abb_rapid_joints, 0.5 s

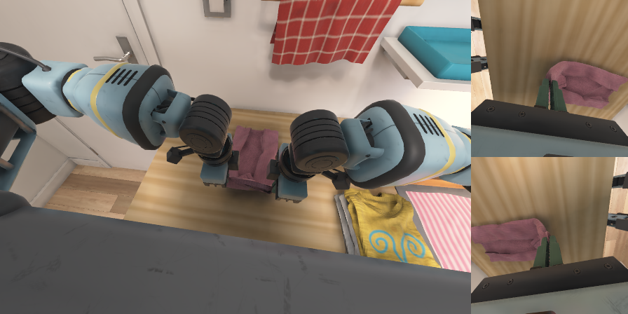R joints 103 30 -84 128 77 -92 7, 367 -69 136, 10 8 -99, -99 0 -10, 3. L joints 117 29 -99 125 83 -79 7, 379 69 135, 9 -7 -99, 100 1 9, 5. Torso joints 434. Base. Head 8 55. Camera 171 10 533, 57 8 -82, 14 -99 0
T_ROB_R: MoveAbsJ [103.1,30.1,-84.5,127.9,76.7,-91.8,6.6], vmax, fine, tool0;
T_ROB_R: g_MoveTo 3.5;
T_ROB_L: MoveAbsJ [117.1,29.3,-98.6,125.1,82.8,-79.3,7.1], vmax, fine, tool0;
T_ROB_L: g_MoveTo 5.4;
Set_torso [433.6];
Set_base [0.0,0.0,0.0];
Set_head [8.0,55.0];

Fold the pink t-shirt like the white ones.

T_ROB_R: MoveAbsJ [107.3,29.5,-81.9,114.7,81.2,-91.6,-5.8], vmax, fine, tool0;
T_ROB_R: g_MoveTo 0.4;
T_ROB_L: MoveAbsJ [119.3,27.9,-95.6,111.9,88.3,-81.1,-5.4], vmax, fine, tool0;
T_ROB_L: g_MoveTo 6.8;
Set_head [8.0,54.9];
